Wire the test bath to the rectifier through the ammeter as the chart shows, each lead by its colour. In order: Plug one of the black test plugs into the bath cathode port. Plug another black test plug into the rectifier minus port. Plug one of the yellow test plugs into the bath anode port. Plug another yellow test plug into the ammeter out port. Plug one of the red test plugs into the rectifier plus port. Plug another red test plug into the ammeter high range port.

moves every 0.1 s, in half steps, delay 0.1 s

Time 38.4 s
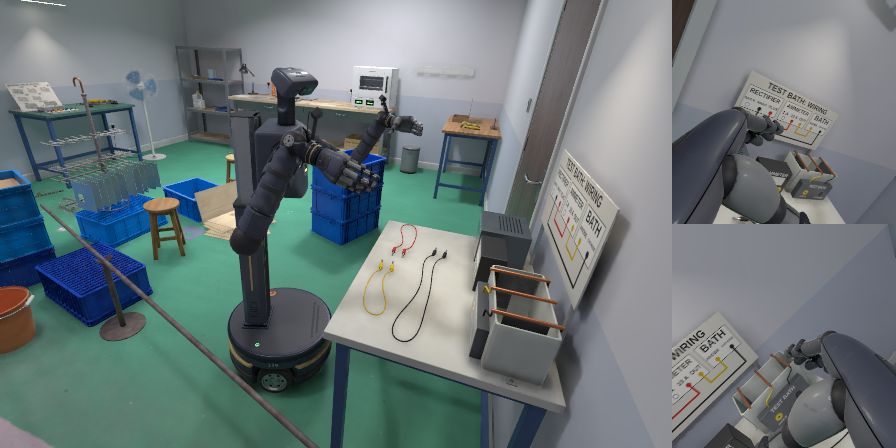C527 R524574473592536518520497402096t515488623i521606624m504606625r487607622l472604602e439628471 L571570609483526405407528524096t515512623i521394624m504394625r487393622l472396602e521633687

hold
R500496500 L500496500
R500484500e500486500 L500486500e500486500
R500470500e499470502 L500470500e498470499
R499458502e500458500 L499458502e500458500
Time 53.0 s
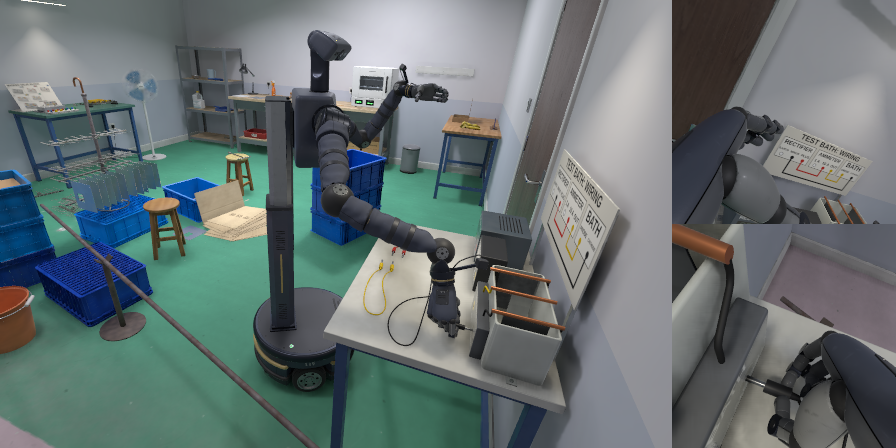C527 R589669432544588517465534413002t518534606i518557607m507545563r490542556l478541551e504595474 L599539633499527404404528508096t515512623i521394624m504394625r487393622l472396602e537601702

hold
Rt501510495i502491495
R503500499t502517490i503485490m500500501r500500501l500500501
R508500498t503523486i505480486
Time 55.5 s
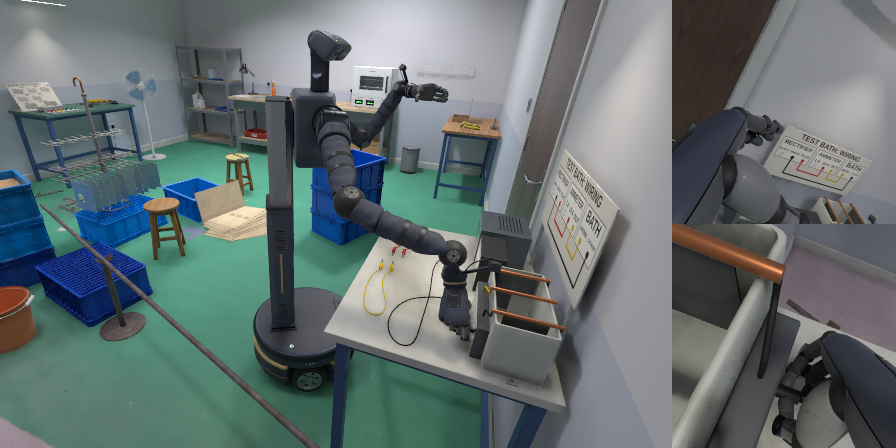C527 R596669429544588516464534413001t514535605i519557608m507545563r490543556l478542551e513597477 L599539633499527404404527508096t515512623i521394624m504394625r487393622l472396602e537601702

R497500501t504516491
Rt503513493i502486492
Rt501505498i500495498
R500500500t500499500i499500500
R503500499t500498500i499502499
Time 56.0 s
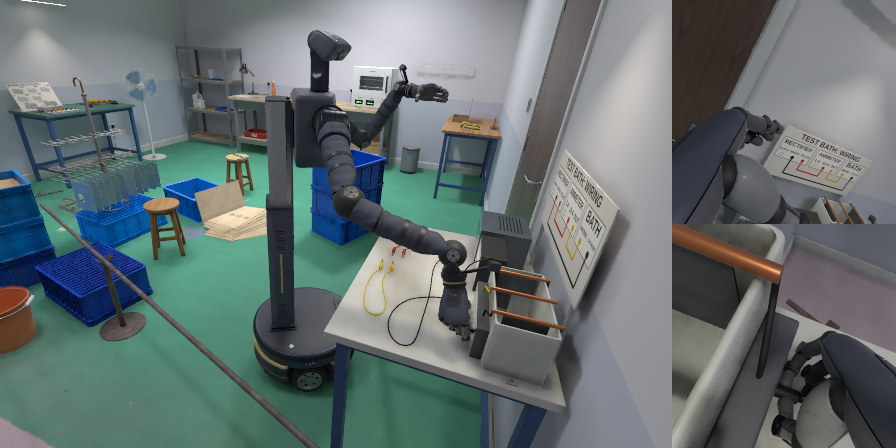C527 R596669429544588516464534413002t514535606i519558609m507545563r490543556l478542551e513597476 L599539633499527404404528508096t515512623i521394624m504394625r487393622l472396602e537601702

R500498500t500496501i499503499
R484480499t500495501i500504499
R469460503499498497500t502494500i499506499m500499505r500497503l500499501e454460472
R470454528497488498500t502498500i499505500m500499506r500498506l500498503
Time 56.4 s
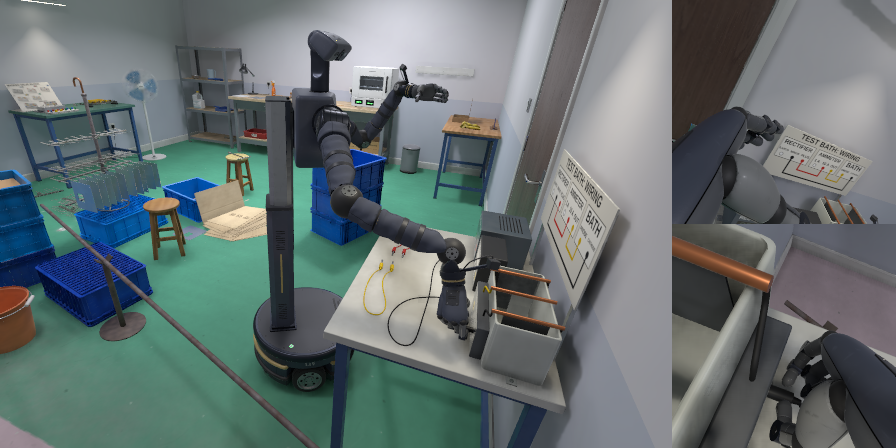C527 R592665429544588516465534413010t514529606i518563608m507545563r490542556l478542551e507593474 L600539633499527404404527508096t515512623i521394624m504394625r487393622l472396602e537602702

R478458555494478498500t502500500i499503500m500500506r500499505l501498506 L496498502
R497476573494472498500t502501500m500500506r499501505l500499503
R512494583493466500500m500500505r500499505l501498503
R520500585492464502500m500499504l501498503
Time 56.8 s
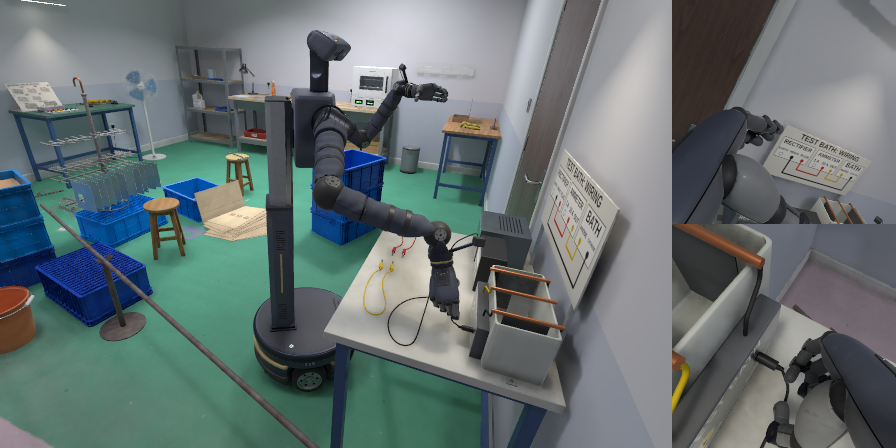C527 R591659444541589520484529406011t517529606i517566608m507544572r490541563l478540556e498589471 L599539633499526404404528508096t515512623i521394624m504394625r487393622l472396602e537601702

R520500585494464501500r500499503l501499504e497492498
R517502586494464501500m500500501e502490497
R517500586493464500500e507494497
R519500587493464500500e508496498
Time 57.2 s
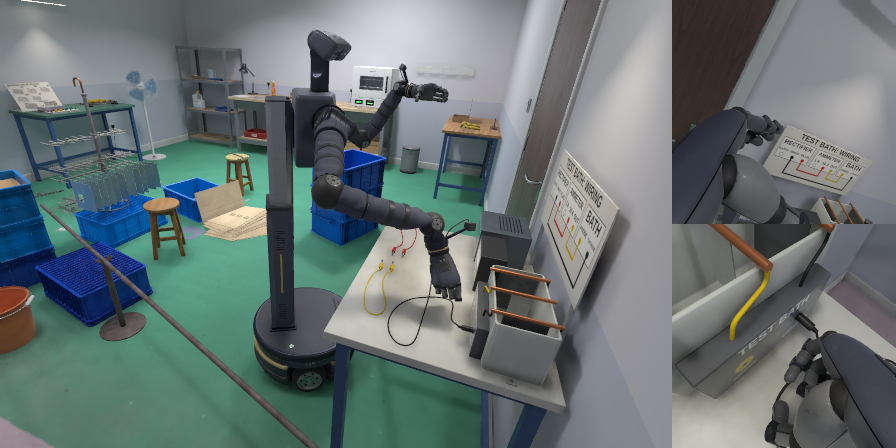C527 R595659463534591525510523403011t517529606i517566608m507544574r490540566l479539559e498588471 L599539633499527404404528508096t515512623i521394624m504394625r487393622l472396602e537602702

R519500587491464499500e513496499
R519500587492466497500e517498499
R519500587495466497500
R519500587495464497500
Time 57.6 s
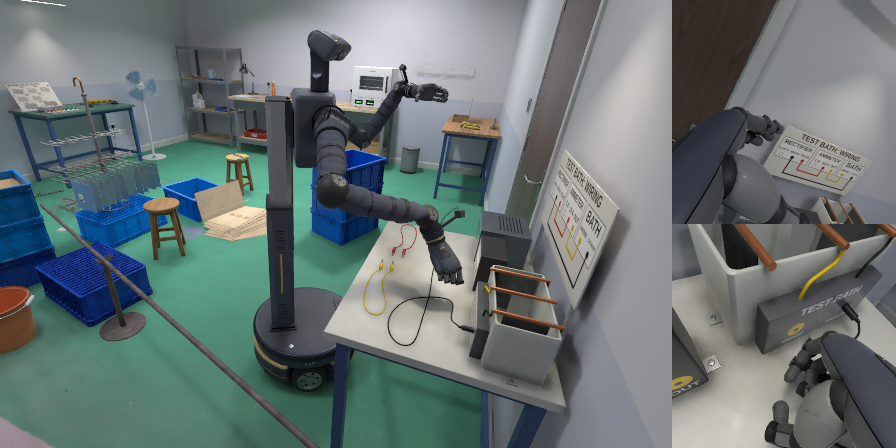C527 R599659483528592528536517408011t517529606i517566608m507544574r490540566l479539559e502588471 L599539633499527404404528508096t515512623i521394624m504394625r487393622l472396602e537601702

R519500587493464496500
R519500587493464496500
R519500587493464496500
R519500584493464496500
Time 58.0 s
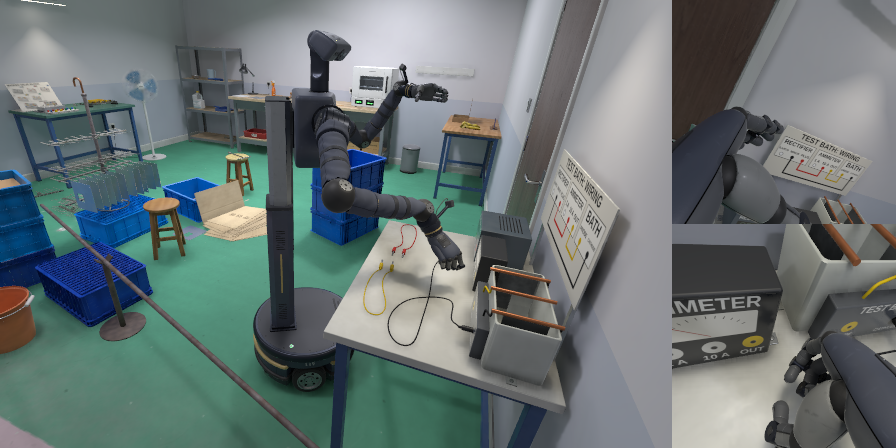C527 R603659502523593530560511421011t517529606i517566608m507544574r490540566l479539559e506593473 L599539633499527404404527508096t515512623i521394624m504394625r487393622l472396602e537601702

R519502584496464495500
R519504584496464495500e524528518
R518510581494466494500e524532521
R517520576494466494500
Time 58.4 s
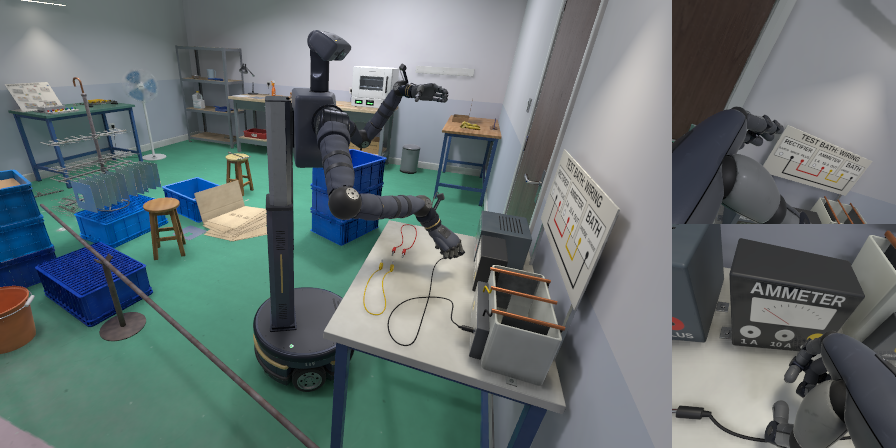C527 R607661521518593531579505439011t517529606i517566608m507544574r490540566l479539559e511600477 L599539633499527404404528508096t515512623i521394624m504394625r487393622l472396602e537601702

R515528568494466494500
R512530551497472493500
R507528536499478494500
R502516518499488497500
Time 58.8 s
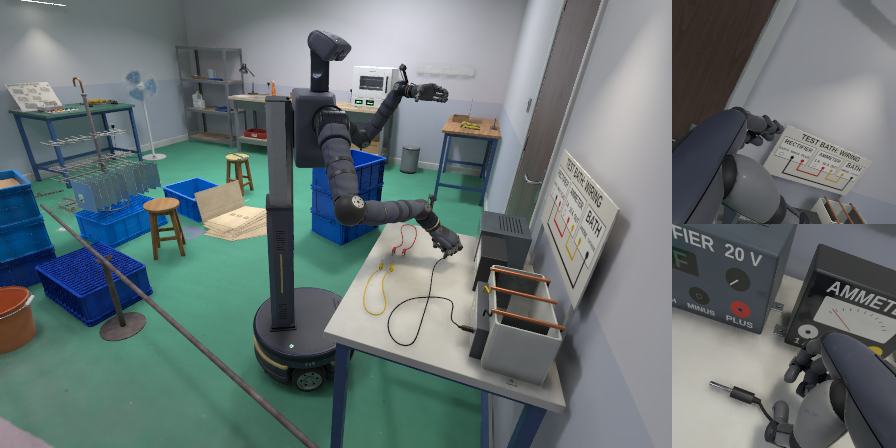C527 R609667533515593532591500458011t517529606i517566608m507544574r490540566l479539559e514606482 L599539633499527404404527508096t515512623i521394624m504394625r487393622l472396602e537601702

hold
hold
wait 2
R508516513
R517534525
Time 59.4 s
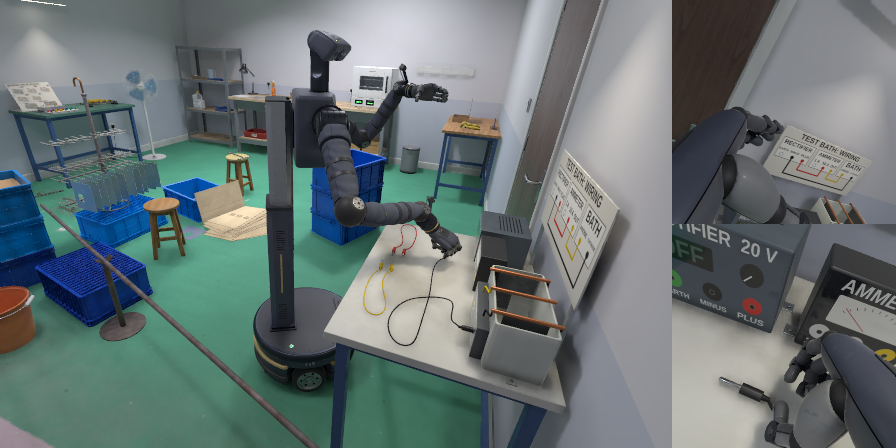C527 R609668533515593532591500459011t517529606i517566608m507544574r490540566l479539559e515608484 L599539633499527404404528508096t515512623i521394624m504394625r487393622l472396602e537601702

R516540527
R511536519
R506532509502502501500
R501526503
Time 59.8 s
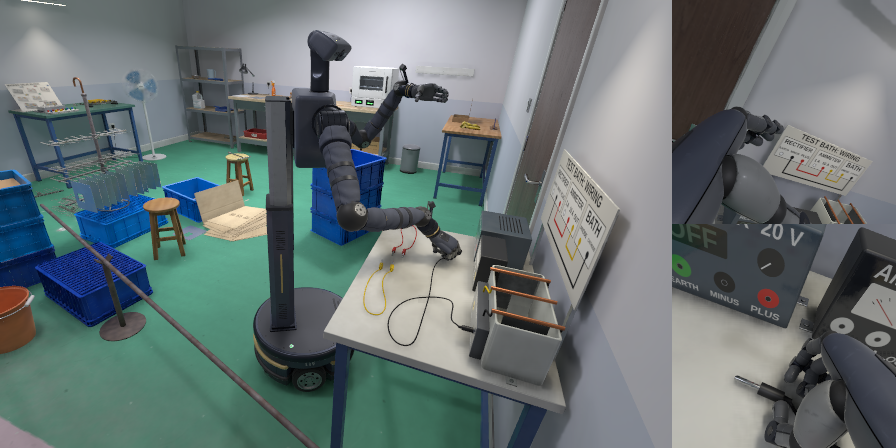C527 R612676539514593533591500459011t517529606i517566608m507544574r490540566l479539559e516615490 L599539633499527404404527508096t515512623i521394624m504394625r487393622l472396602e537601702

R499516502500500500500
hold
hold
hold
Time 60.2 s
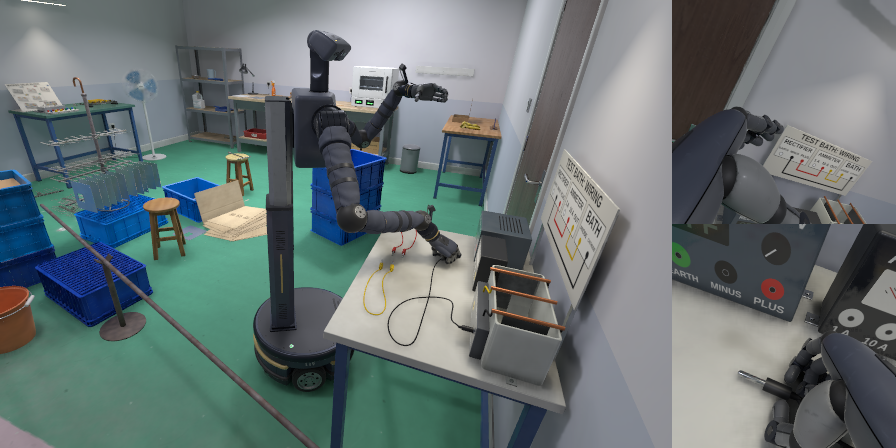C527 R613679539514593533591500459011t518529606i517566607m507544574r490540566l479539559e516616491 L599539633499527404404528508096t515512623i521394624m504394625r487393622l472396602e537601702

R500502500t500504501i500496501
hold
R498500499i501495500
R498500499t500502500i501495500
R500498500t500502500i501495500
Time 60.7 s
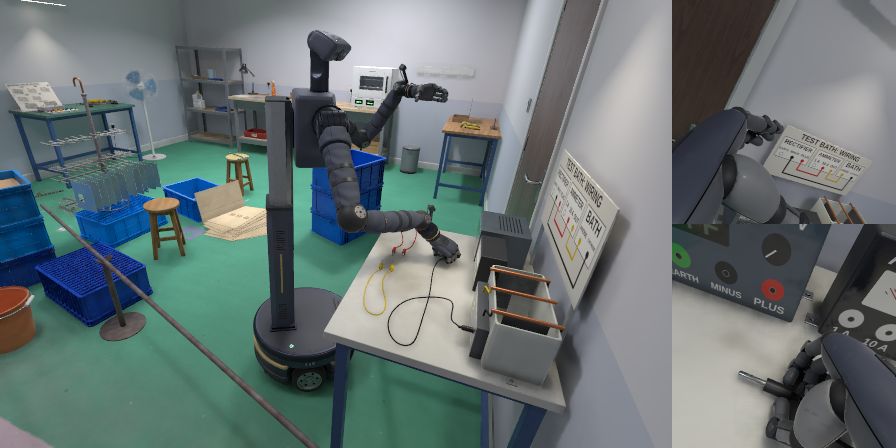C527 R612678539514593533591500459005t518533607i518561608m507544574r490540566l479539559e516616491 L599539633499527404404528508096t515512623i521394624m504394625r487393622l472396602e537602702

R500494500i500497500
R502476501500502500500t500500498i500498498
R502456504502508501500t501503497i501496497m500500497r500500497l500501498e509486489
R506448509506518506500t501506496i502493496l501500497
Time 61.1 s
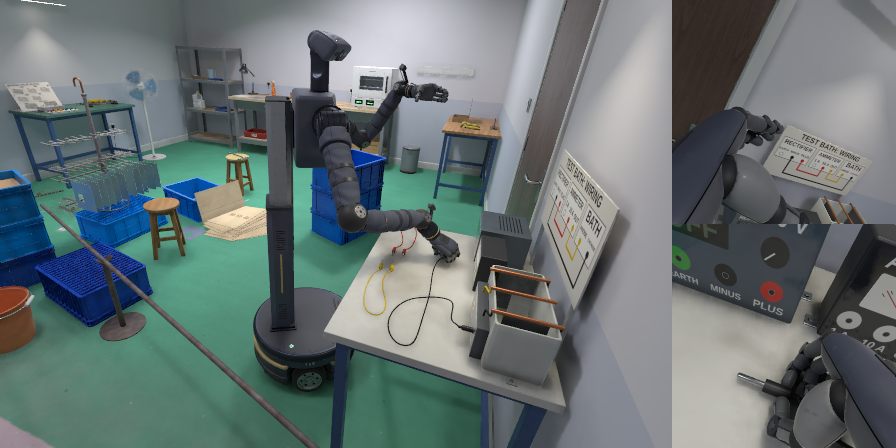C527 R613675539515593533590501457004t518533606i518559608m507544574r490540566l479539559e517614489 L599539633499527404404527508096t515512623i521394624m504394625r487393622l472396602e537601702

R510452514508526510500i501494497m500500497r500500497l501500497
R513460520508530513500t500507497i500493497m500500497r500500497l501500498
R513468520509532511500i500493497m500500497r500500497l500500498
R511478519511534509500i501493497m500500497l500500498
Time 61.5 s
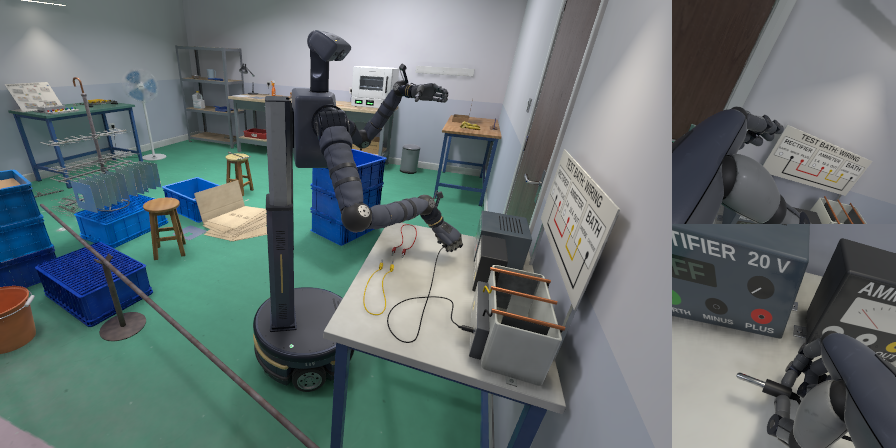C527 R615665542515592535580510440002t518534605i518558607m507544569r490540562l479539556e522617494 L599539633499527404404528508096t515512623i521394624m504394625r487393622l472396602e537601702

R511486519511534509500m500500497r500500497l500500498
R511490519512534508500
R510494521513532506500m500500497r500501497l500501498
R510498521514532507500
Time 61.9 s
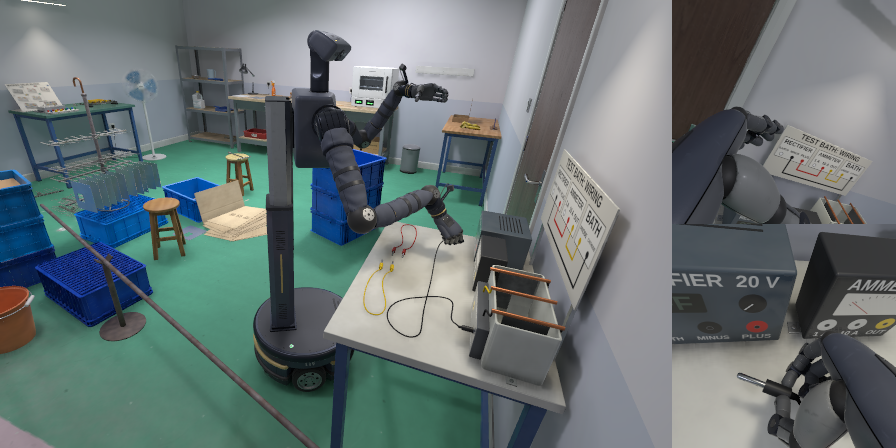C527 R617662547519590539561521423001t518534606i518558607m507544566r490540559l479539554e526623503 L599539633499527404404528508096t515512623i521394624m504394625r487393622l472396602e537601702

R511500519514534507500
R511500519513534506500m500501498r500501499l500501499
R508502520513532506500e518514538
R508502520514532504500e516512537
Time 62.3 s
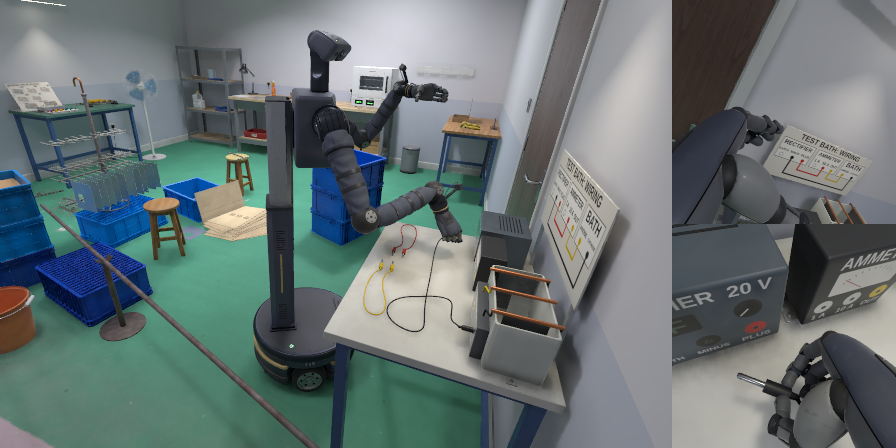C527 R620662551525587543539532414002t518534606i518558607m507544563r490541557l478541552e530627513 L599539633499527404404528508096t515512623i521394624m504394625r487393622l472396602e537602702

R508502520514534504500t501506497r500501499l500501499e516512542
R510500521514534504500
R510502521513532506500
R510504521516532506500
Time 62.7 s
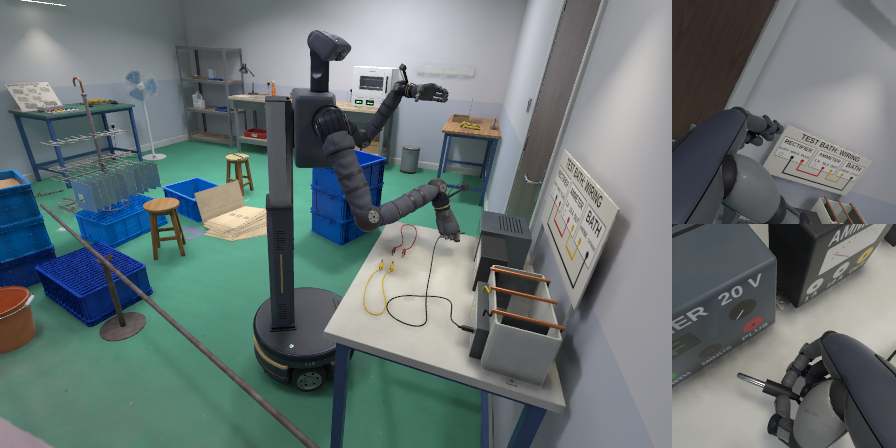C527 R622662556533583545515543411002t518534606i518558607m507545563r490542556l478542551e533629522 L599539633499527404404528508096t515512623i521394624m504394625r487393622l472396602e537601702

R513506520514534504500
R514510519512534503500
R517514518514534500500
R521518516516534498500
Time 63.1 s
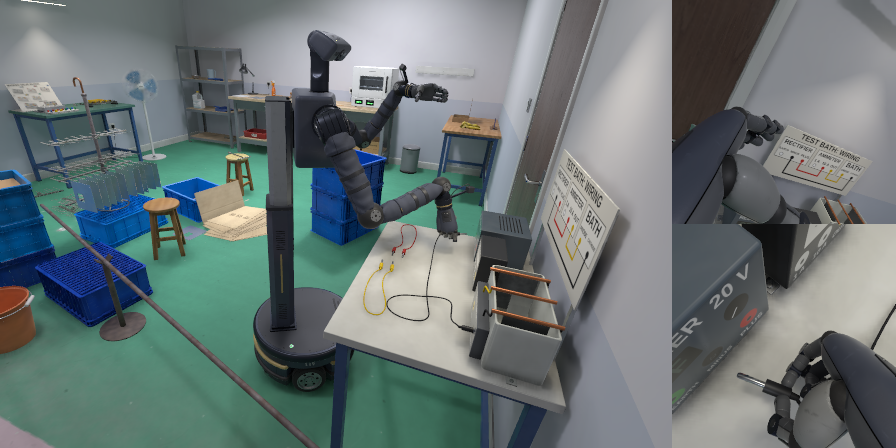C527 R626664560542579544490553415002t518534606i518558607m507545563r490542556l478542551e536631532 L599539633499527404404527508096t515512623i521394624m504394625r487393622l472396602e537601702

R522520514513532499500
R518518512510526499500
R513514509508518498500
R507508504504510498500e502500504
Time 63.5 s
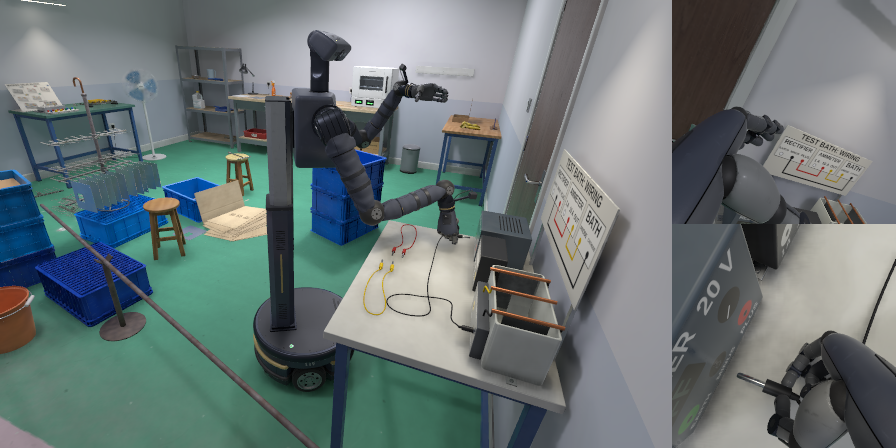C527 R630668563552575541473560425002t518534606i518557607m507545563r490542556l478542551e537632539 L599539633499527404404527508096t515512623i521394624m504394625r487393622l472396602e537601702

hold
hold
hold
R507500497503500502500
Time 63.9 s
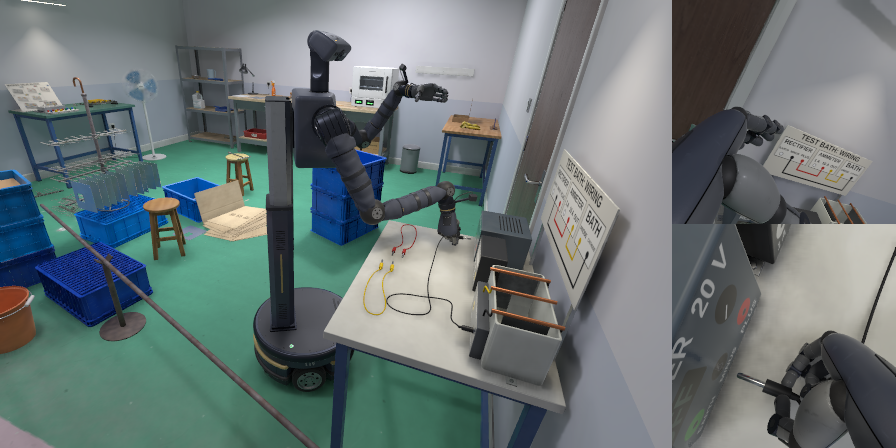C527 R631669563554574541472561426002t518534606i518557607m507545563r490542556l478542551e538631539 L599539633499527404404528508096t515512623i521394624m504394625r487393622l472396602e537602702

R512500496504502505500
R515500496
R516500494
R514500493
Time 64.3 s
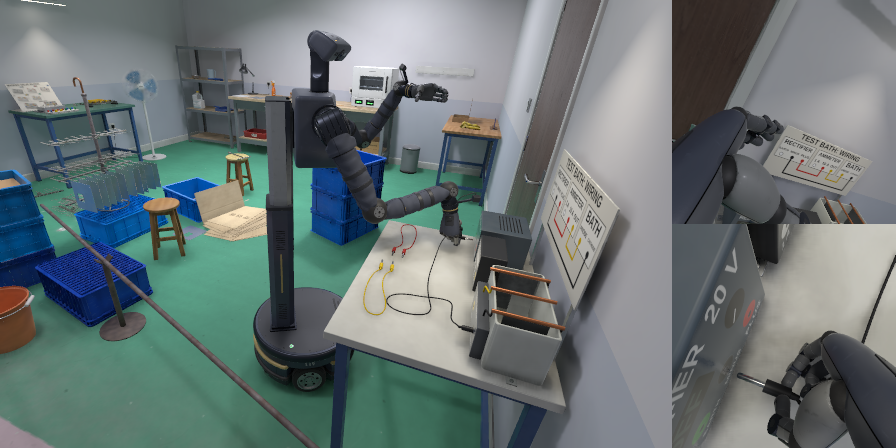C527 R634669563553574541470562428002t518534606i518557607m507545563r490542556l478542551e541630539 L599539633499527404404527508096t515512623i521394624m504394625r487393622l472396602e537602702

R514498493
R513498494
R513500494
hold
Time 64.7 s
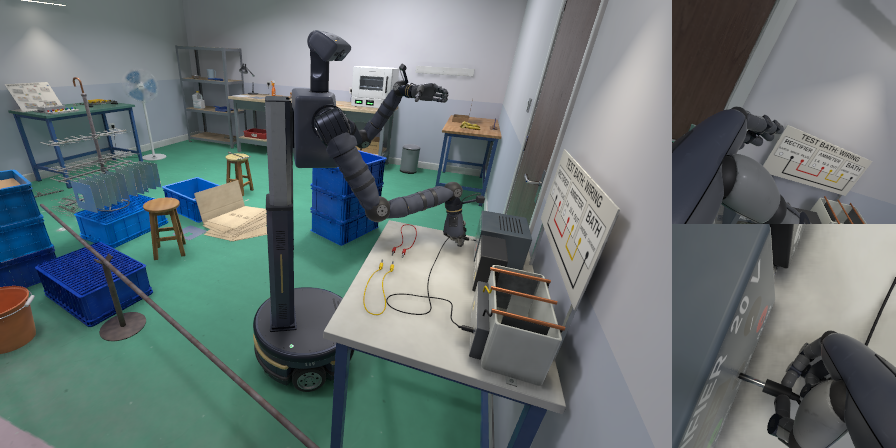C527 R637669561553574541470562428002t518534606i518557607m507545563r490542556l478542551e543628540 L599539633499527404404528508096t515512623i521394624m504394625r487393622l472396602e537602702

R503498499
hold
hold
R504500498t501509497i502490495r499501500
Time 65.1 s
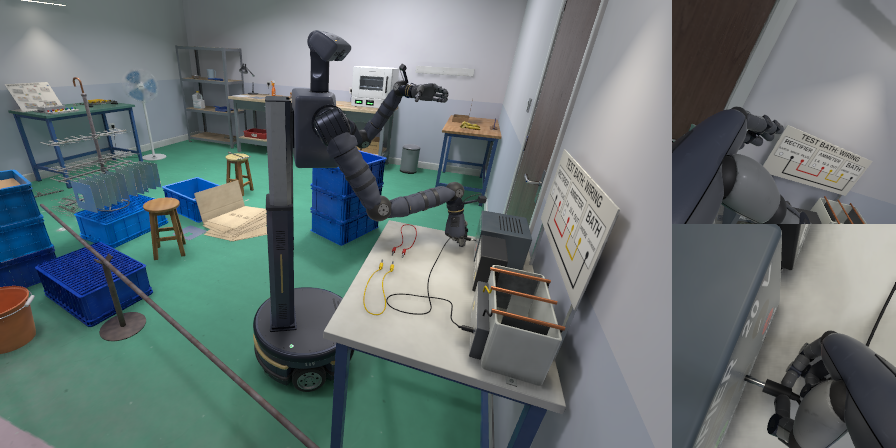C527 R638669561553574541470562428002t518534606i518558607m507545563r490542556l478542551e543628540 L599539633499527404404528508096t515512623i521394624m504394625r487393622l472396602e537602702

R507500497t502516492i504484490m500500501r499501501l501499501
R512500496t503522487i505479485l501500501
R517500492t503522486i505479484r500501500
R521500490t503523486i505478484r500500499l500500499
